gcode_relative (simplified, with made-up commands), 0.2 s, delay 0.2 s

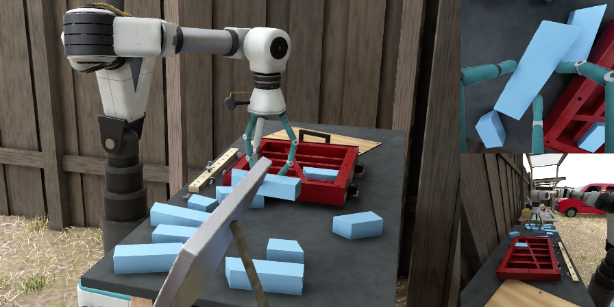R 546 -277 101, 0 0 -100, 3 100 0, 59, tips 0 -38 200, 29 19 199, -29 18 199. Base. Camera 883 -1421 521, -33 90 -30, 94 35 0

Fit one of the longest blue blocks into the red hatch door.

G91 G1 X3.9 Y40.7 Z2.6 A0.0 B0.0 C0.6 S58.5
